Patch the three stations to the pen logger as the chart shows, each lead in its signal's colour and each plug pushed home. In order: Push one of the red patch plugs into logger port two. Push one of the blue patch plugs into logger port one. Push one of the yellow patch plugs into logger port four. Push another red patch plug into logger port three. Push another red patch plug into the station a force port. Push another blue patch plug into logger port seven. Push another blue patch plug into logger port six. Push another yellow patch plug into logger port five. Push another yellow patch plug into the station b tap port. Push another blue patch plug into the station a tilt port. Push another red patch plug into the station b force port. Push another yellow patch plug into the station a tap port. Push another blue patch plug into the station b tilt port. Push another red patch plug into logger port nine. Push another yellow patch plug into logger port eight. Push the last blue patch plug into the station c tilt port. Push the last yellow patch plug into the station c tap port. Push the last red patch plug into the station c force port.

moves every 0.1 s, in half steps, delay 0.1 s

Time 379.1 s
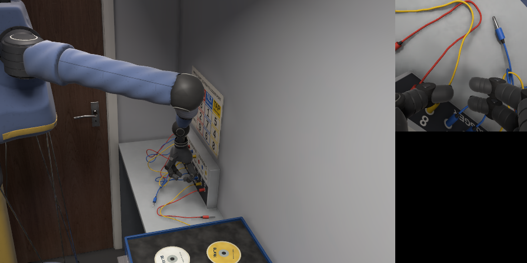C527 R493757639504600503407502537020t500478658i515520660m485521660e493612544

R479504495500422500500e501486506
R480504497500422500500e501488502
R479504495498424501500e498506492
R479504495498422501500e495520482
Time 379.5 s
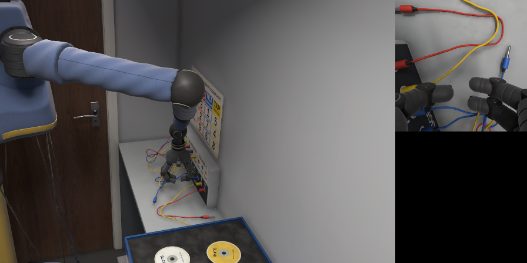C527 R489759638502600504401502485020t500478658i515520660m485521660e493610545

R479506495499422503500e498510492
R480504497501422502500e501496506
R479504500500422500500e500506500
R477504496498422501500e497520495
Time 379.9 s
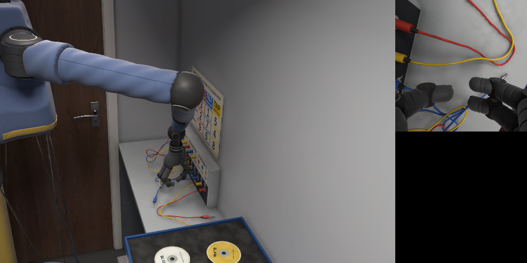C527 R485760637498600504432502426020t500478658i515520660m485521660e493611545

R477504496498422501500
R480504497498422501500
R480504497498422501500e501508506
R480504497498422501500e499516498
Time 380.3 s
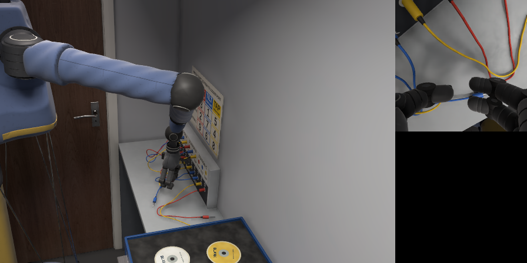C527 R481762636496600502479501402020t500478658i515520660m485521660e494613546

R477506496498422501500e502508512
R477506496498422501500
R478504498498422501500e501512506
R478504498498424501500e498522501
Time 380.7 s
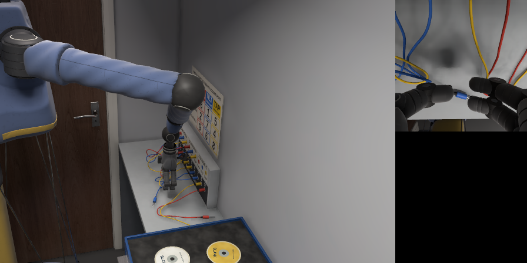C527 R477764635496600498545500411020t500478658i515520660m485521660e494615549

R479504495498424501500e502506512
R480504497498422501500e505494522
R477504496498422501500e506490527
R474504498497428499500
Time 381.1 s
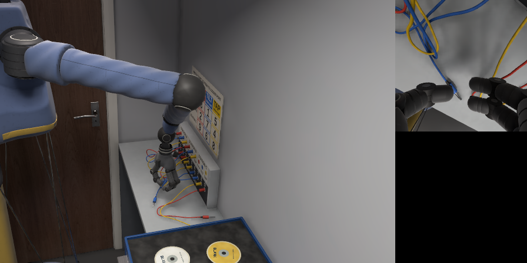C527 R472765634497600495587500451020t500478658i515520660m485521660e495614554

R473504497499438498500
R467504493500458500500
R466504492498476501500
R475502496
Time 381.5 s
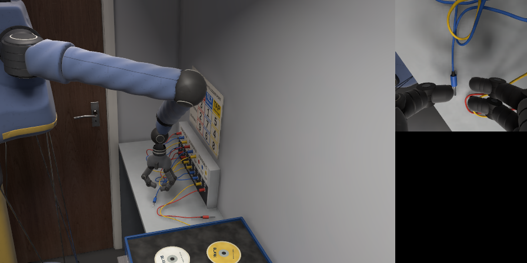C527 R467767633500600494598499482020t500478658i515520660m485521660e496614557

R488498500500498500500
hold
hold
R499510498506500499500
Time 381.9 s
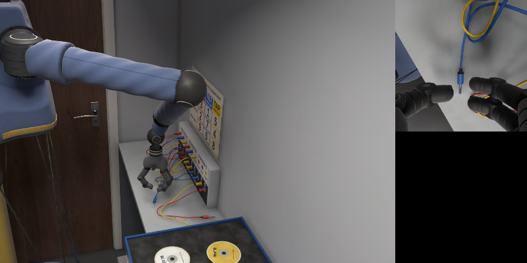C527 R465767632500600494599499485020t500478658i515520660m485521660e496614557

R500526496512498498500
R498540492517496498500
R497548495520496498500e492506465
R495550496515498498500e504486511
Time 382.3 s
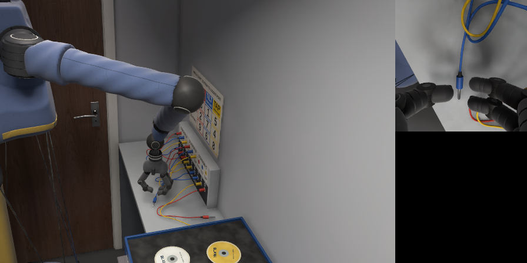C527 R465774631501600503599500487020t500478658i515520660m485521660e494618550

R500542500e508488532
R499532503e506498524
R498522501e503502514
R496510497e500504504
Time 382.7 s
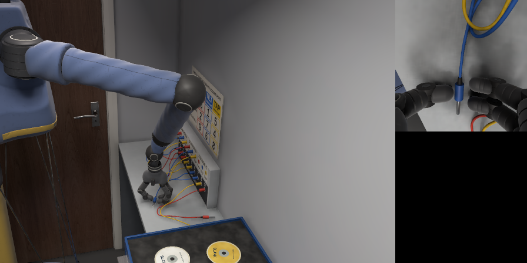C527 R465783632501600508599500488020t500478658i515520660m485521660e496617557

Re500502496
hold
R497502499t500504500i500495500m500496501
hold
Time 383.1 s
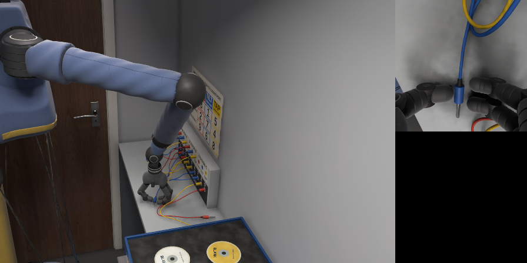C527 R465784631501600508599500488018t500479658i515520660m485519659e496616557

R496500500i500495500
R496494500t500503501i500495500m500497502
R496490500t500500501i500495500m500497502
Rt500498500i500500499m500496500
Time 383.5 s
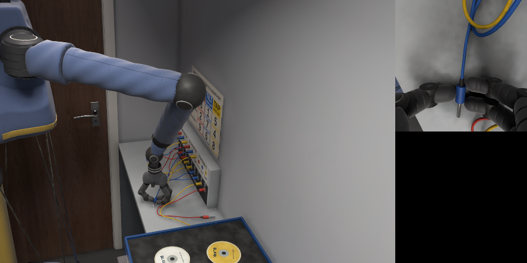C527 R465783631501600508599500488011t500482659i515515661m485515660e496616557

Rt500502498i500498498m500499498
Rt500507496i500496497m500497497
Rt500510495i500494497m500496497
R499486503500504500500t500508496e496504484
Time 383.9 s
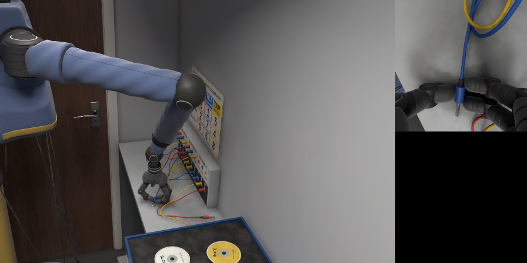C527 R465783631501600508599500488009t500482658i515514660m485514659e496616557

R504462503498516501500i500493498m500494498e490506457
R506436503498528501500t500507497e483512427
R509416504496536500500i500493497e482510423
R511404503496546500500t500508496e487490448
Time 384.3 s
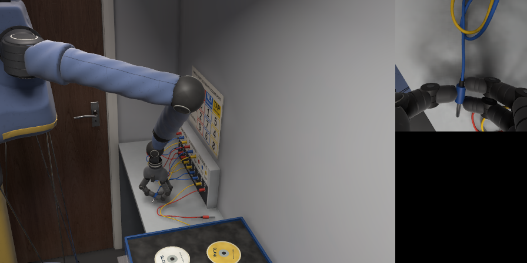C527 R467770632502600506595500469008t500483658i515513660m485513660e493617544

R515402506497558502500
R515414506495568503500
R511434503495576503500
R509452500495580503500e500484496
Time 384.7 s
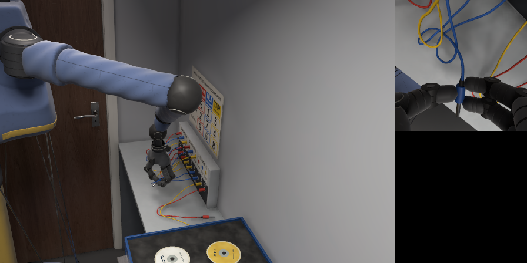C527 R470752632502600503568501427008t500483658i515513660m485513660e492611539

R510462497497582502500e500484496
R510466497498582501500e498488488
R507468496499582503500e494496481
R507468496499582503500e494494481
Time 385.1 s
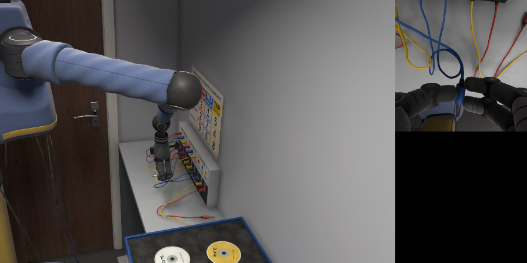C527 R473746631501600501520500402008t500483658i515513660m485513660e491608536

R507468496499580503500e494492481
R507468496500582504500e491494471
R510468497502582503500e489494467
R511472496501582502500
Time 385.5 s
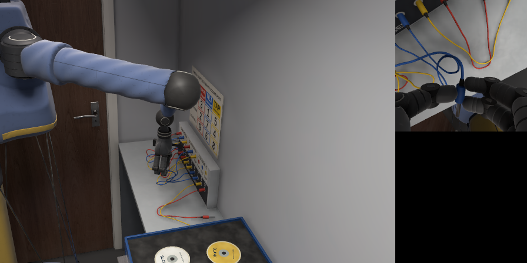C527 R475739629498600502451501413007t500483658i515513660m485513660e489606531

R511478499501580502500
R514482504502580503500
R518488508503582501500e493504483
R520494512503582501500e495504487
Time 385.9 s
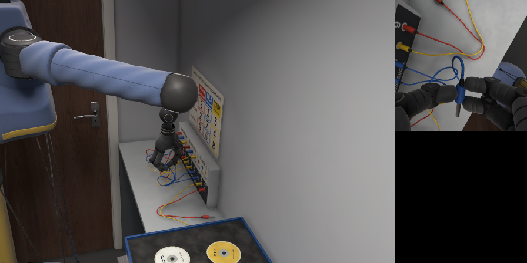C527 R478735630498600504413500451007t500483658i515513660m485513660e488607527

R521498513504580500500e494512490
R523502512503580498500e496514493
R523502512503580498500e497516495
R522500515503580498500e500512500
